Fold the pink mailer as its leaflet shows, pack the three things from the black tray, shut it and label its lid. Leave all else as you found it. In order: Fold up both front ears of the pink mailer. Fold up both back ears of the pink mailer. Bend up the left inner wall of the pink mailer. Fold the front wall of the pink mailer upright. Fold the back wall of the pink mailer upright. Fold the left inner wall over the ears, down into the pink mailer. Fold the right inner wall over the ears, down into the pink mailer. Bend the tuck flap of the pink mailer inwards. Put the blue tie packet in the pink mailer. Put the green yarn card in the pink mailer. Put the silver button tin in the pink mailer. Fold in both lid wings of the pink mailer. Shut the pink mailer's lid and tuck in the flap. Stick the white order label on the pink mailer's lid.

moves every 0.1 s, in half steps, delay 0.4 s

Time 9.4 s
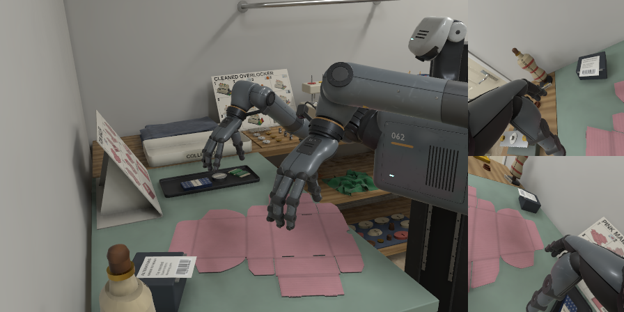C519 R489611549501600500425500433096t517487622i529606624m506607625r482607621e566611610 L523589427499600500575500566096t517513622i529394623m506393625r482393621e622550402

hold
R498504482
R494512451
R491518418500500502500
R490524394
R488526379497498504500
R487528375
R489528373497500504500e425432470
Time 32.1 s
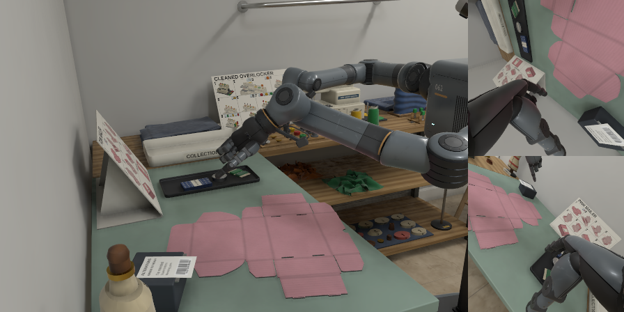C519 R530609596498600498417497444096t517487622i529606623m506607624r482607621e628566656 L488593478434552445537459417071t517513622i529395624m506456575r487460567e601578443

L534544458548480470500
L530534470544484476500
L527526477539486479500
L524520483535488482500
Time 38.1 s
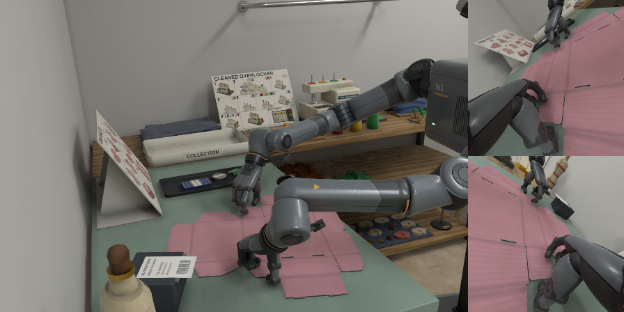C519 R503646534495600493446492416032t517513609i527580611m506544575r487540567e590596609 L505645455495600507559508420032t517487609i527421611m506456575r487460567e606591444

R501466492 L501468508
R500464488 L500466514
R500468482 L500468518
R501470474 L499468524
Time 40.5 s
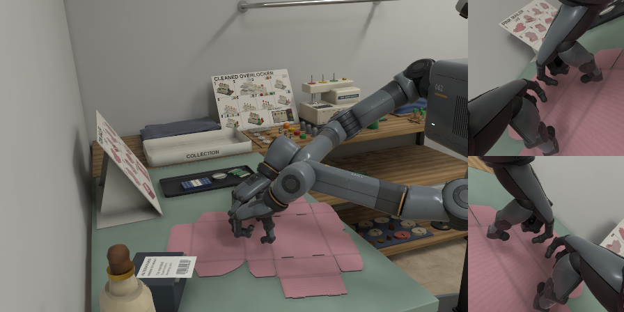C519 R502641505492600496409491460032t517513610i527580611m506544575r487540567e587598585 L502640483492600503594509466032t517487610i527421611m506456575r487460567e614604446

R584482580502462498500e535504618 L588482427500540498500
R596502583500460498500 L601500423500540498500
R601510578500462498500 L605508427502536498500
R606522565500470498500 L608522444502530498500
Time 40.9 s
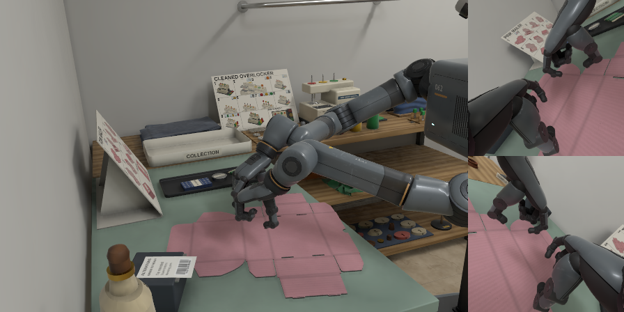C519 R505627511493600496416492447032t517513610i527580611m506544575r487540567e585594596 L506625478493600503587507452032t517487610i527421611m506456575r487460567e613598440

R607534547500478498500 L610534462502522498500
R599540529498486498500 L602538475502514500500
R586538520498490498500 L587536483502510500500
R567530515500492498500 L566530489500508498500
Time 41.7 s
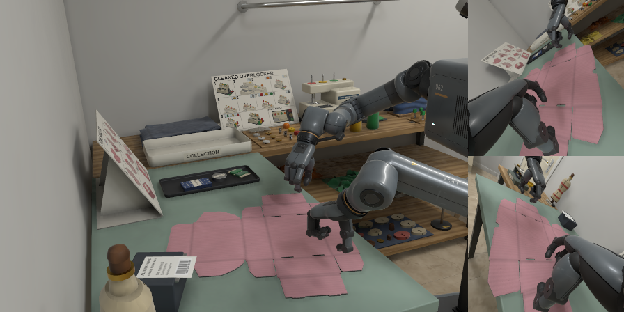C519 R545632536494600493443491418032t517513610i527580611m506544575r487540567e609598634 L547630456494600507562509422032t517487610i527421611m506456575r487460567e649602418

hold
hold
R500530502 L501530496
R498558502 L499560494
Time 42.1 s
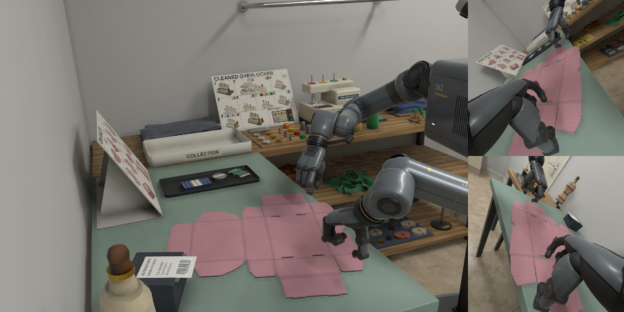C519 R552634537495600493445491417032t517513610i527580611m506544575r487540567e613598637 L554633455494600507560509420032t517487610i527421611m506456575r487460567e655603417

R498562502 L499562496
R498546500 L499546496
R500526500 L500524498
L500508500
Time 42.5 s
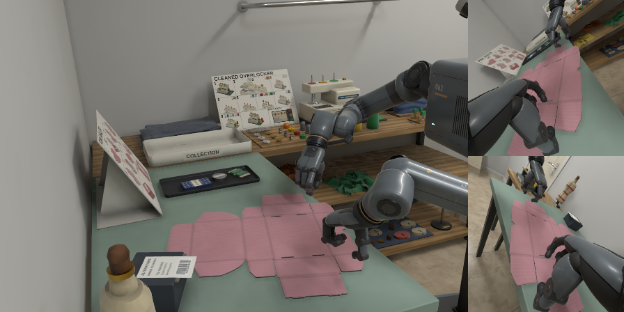C519 R551637537495600493445492417032t517513610i527580611m506544575r487540567e613599637 L554635455495600507560509420032t517487610i527421611m506456575r487460567e655603417

hold
hold
R499506490 L498504512
R499502480 L499502520
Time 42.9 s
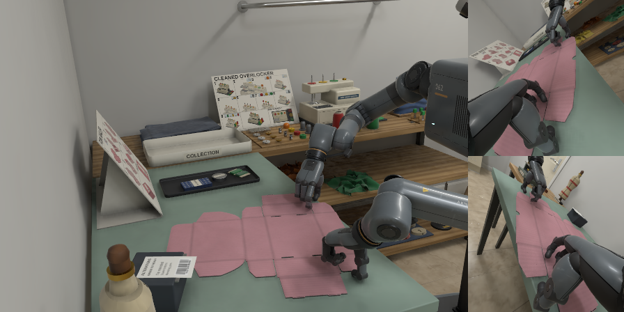C519 R551646538495600493445492417032t517514609i527580611m506544575r487540567e615602636 L553645454495600507560509420032t517487609i527421611m506456575r487460567e656606419

R498502482t501499502 L499502520
R499502490 L498502512
hold
hold
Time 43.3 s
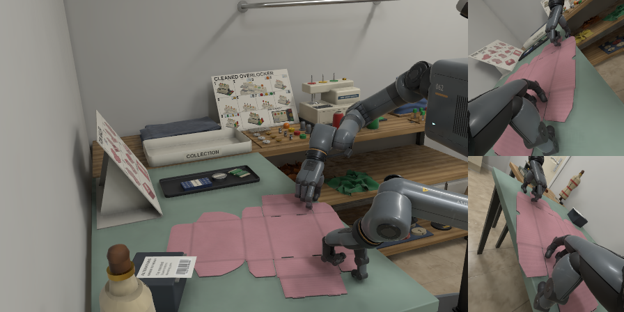C519 R551646537495600493445492417032t517514609i527580611m506544575r487540567e615603635 L553645454495600507560508420032t517487609i527421611m506456575r487460567e656606419

hold
R501504494 L499502506t500500501
R501504492t502500500 L499502510
R501504492
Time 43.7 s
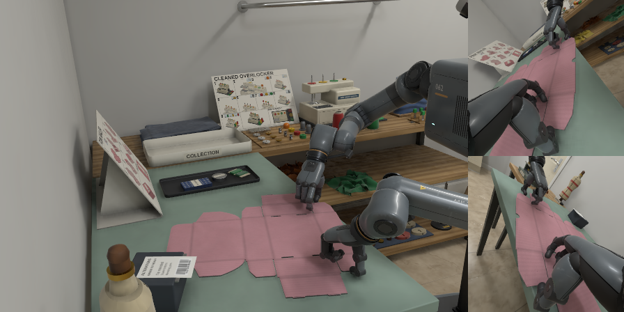C519 R551646534495600493445492417033t517513610i527580611m506544575r487540567e613604634 L553645457495600507560508420032t517487609i527421611m506456575r487460567e655607419

Rt503501500
hold
Rt503502500 Lt502498500
Rt504502500 L499504506
R501502492 L499502508
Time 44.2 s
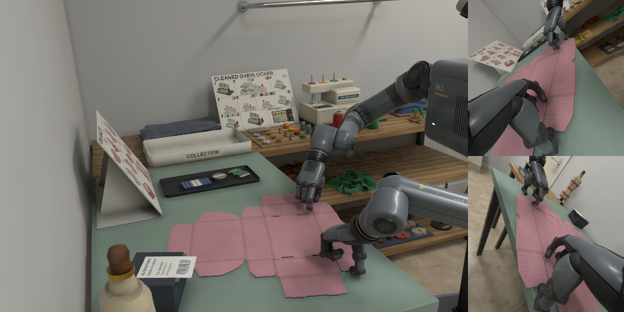C519 R551645534495600494445492417033t516512610i527580611m506544575r487540567e613604633 L553645458495600506560508420033t516488610i527421611m506456575r487460567e655607419

R501498492t504503500 L499498508
R501492490t504503499 L499494508t503497499
R501488490 L499488508t503496499
R502476488t504504499 L500478512t504496498
R502468486t505504498 L502470518t504495498
R503466480t505505498 L501466522
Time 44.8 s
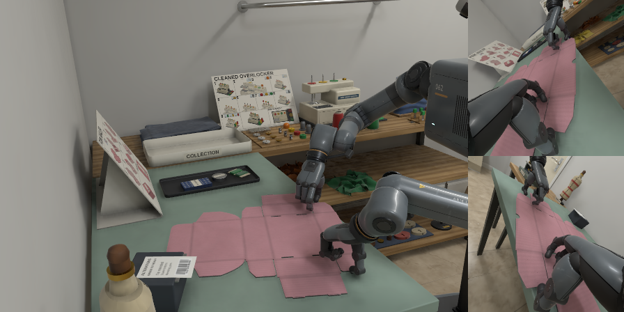C519 R551645534496600494446493416034t516511611i527580611m506544575r487540567e613604633 L553644458495600506559508420034t516489611i527421611m506456575r487460567e655607419

R503468474 L500468528t505494497
R505468466t505506497 L499472536t506494497
R503472460496502499500t506507497 L498478542t507494497
R500480452496508499500 L495484550504494499500t507494498
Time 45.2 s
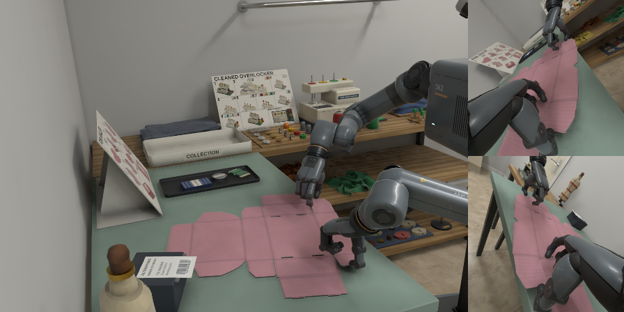C519 R551641533495600494446493416034t516511611i527580611m506544575r487540567e612603633 L553640459495600506559508420034t515489611i527421611m506456575r487460567e655606419

R499486449498514500500 L493488552504486499500
R498496443498518500500 L492498557502482498500
R494494441498524502500 L493494556502478502500t501499501
R497500445498530502500t500500501 L497500554502470502500t500500501
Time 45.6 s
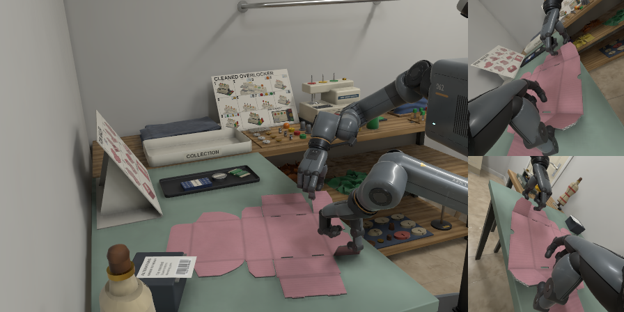C519 R551633527495600494445492417031t518514608i527580611m506544575r487540567e608602630 L553632464494600506560508420031t517486608i527421611m506456575r487460567e652604418

R498510451498536502500t499499501 L495514550500464500500t499501501
R495522461498540502500t498499502e497528445 L493526539500460500500t498501501
R494532471500542502500t498499501e503526450 L492532529500458502500t498501501
R497536479500540502500t498499501e508526455 L495536522500460502500t498501501
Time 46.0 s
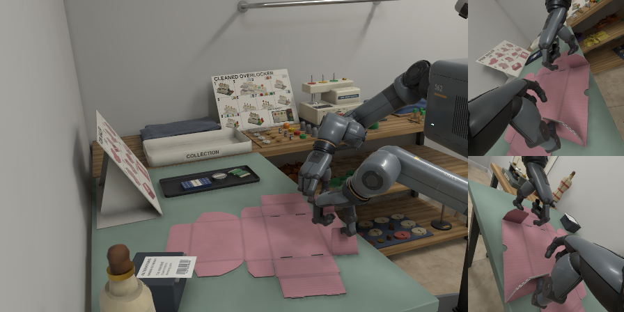C519 R550632515495600494433492426029t521516608i527580611m506544575r487540567e603607619 L551631476494600506571508430029t521484608i527421611m506456575r487460567e650607421

R500534486500534502500t498499501 L498534514500466502500t498501501
R499522494500520502500t499498500 L499522506500480500500
R498508498500506500500t499498500 Lt499501500
Lt499501500
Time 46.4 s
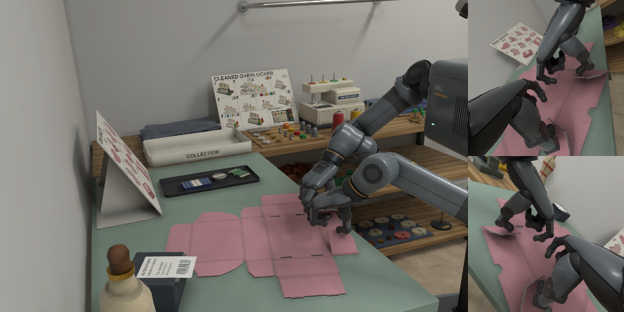C519 R549637508493600496414492449030t519515610i527580611m506544575r487540567e602613607 L550637484493600504589508454030t519485609i527421611m506456575r487460567e650614427

hold
R500494502 L500494500t499501500
R497466506500494500500 L497466496500506500500
R490434515500486498500 L490434485498514500500t500501500
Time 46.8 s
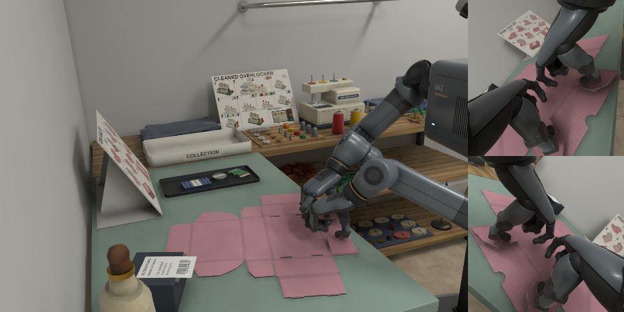C519 R549641506492600497409491460032t517513610i527580611m506544575r487540567e604616602 L550640485492600503594508466031t517486610i527421611m506456575r487460567e651618431

R469420536503474496500 L469420462498526498500
R446428559503464496500 L448426437499536496500
R421456580502456498500 L425454413500544498500
R403488592502454500500 L410486403502546500500
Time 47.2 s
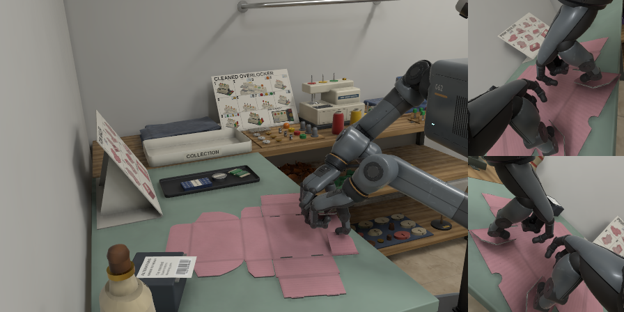C519 R549636507492600496410491457032t517513610i527580611m506544575r487540567e603615602 L549635484492600503592508463032t516487610i527421611m506456575r487460567e650617430

R392510584500460500500 L399510412502540500500
R388524566498466500500 L395524427502532502500
R393534546498476500500 L396536448502524502500
R403540529500486502500 L404542467500514502500
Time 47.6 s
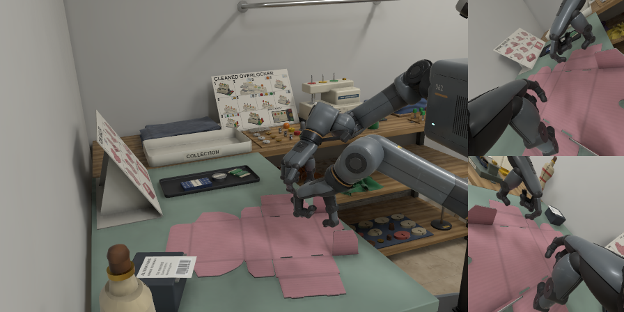C519 R536624521495600496426493433032t517513610i527580611m506544575r487540567e598606613 L537623469495600504578506438032t517487610i527421611m506456575r487460567e639605424

R423536516500492502500 L424538480498508502500
R446526509500494502500 L447530487498506502500
R473514504 L473518492
R492506501
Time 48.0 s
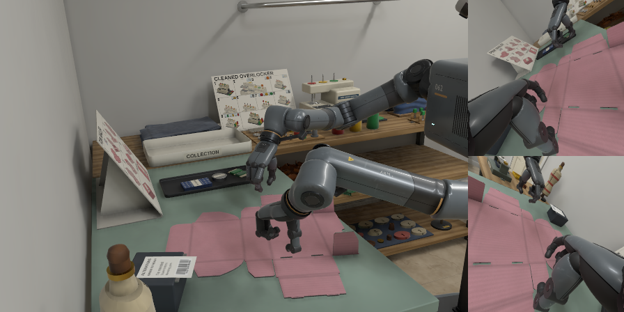C519 R515628533496600493441492420032t517513610i527580611m506544575r487540567e594597617 L517627456496600507564508423032t517487610i527421611m506456575r487460567e620595430

hold
hold
L500502500
R500500500
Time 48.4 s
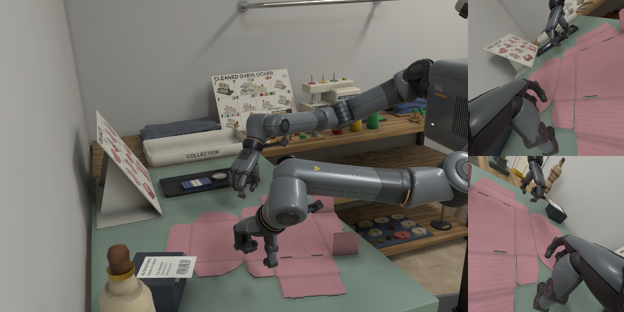C519 R502634536495600492445491417032t517513610i527580611m506544575r487540567e590595610 L504634453495600507559509420032t517487610i527421611m506456575r487460567e606587441

R500512500 L500514500
R502540500 L500540500
R502560498 L500558500
R500556498 L500556500
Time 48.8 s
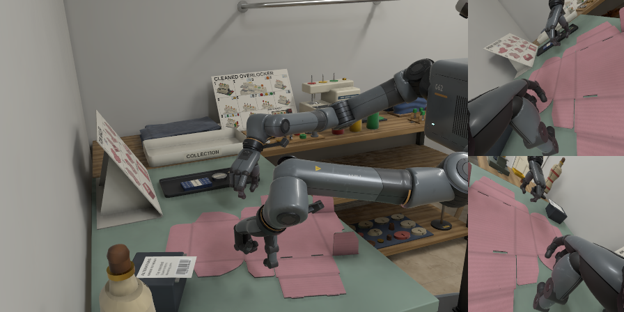C519 R502634535495600493445491417032t517513610i527580611m506544575r487540567e590595610 L504634453495600507560508420032t517487610i527421611m506456575r487460567e606588441

R500538498 L500538500
R502516500 L502516500
hold
Lt501500501
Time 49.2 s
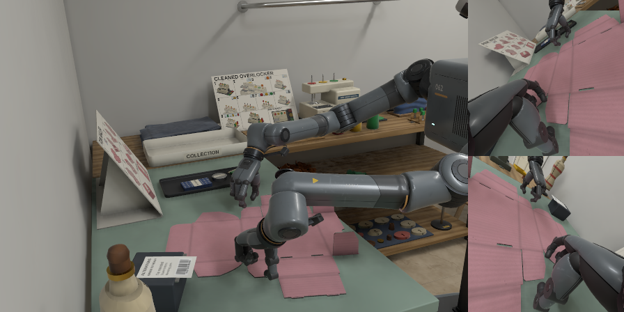C519 R502643535495600493445491417032t517513610i527580611m506544575r487540567e591598609 L504642453495600507560508420032t517487610i527421611m506456575r487460567e605589443

hold
R499504496 L501506506502500500500
R500502486 L500504516t501501501
R501502478t501500501 L499504520t502501501
R501502480 L500504518
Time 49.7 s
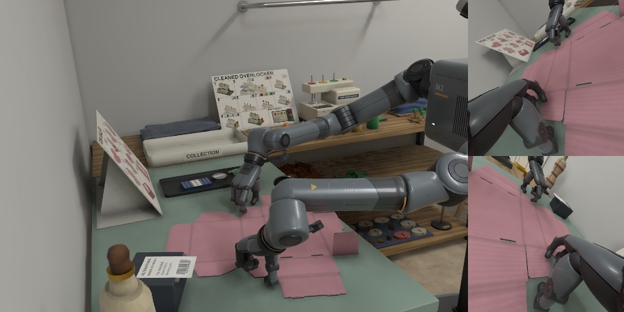C519 R503646535495600493445491417032t517513609i527580611m506544575r487540567e591599608 L504645453495600506560508420032t516487609i527421611m506456575r487460567e605589445

R500502488 L500504512
L499504508
hold
hold
